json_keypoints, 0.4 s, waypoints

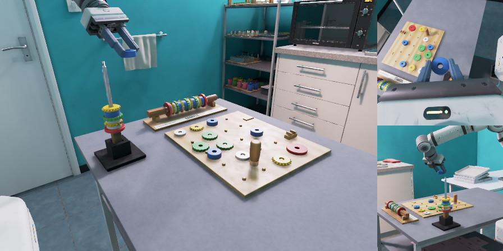R 477 305 312, 26 -65 -71, -93 -37 -1, 40. Base. Camera 227 -328 389, 51 75 -42, 81 -58 -4
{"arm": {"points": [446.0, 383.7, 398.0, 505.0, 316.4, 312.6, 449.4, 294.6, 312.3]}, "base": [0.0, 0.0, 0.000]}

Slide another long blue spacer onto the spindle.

{"arm": {"points": [385.2, 403.5, 398.7, 436.8, 332.2, 313.4, 389.2, 315.9, 313.1]}, "base": [0.2, 0.0, 0.000]}
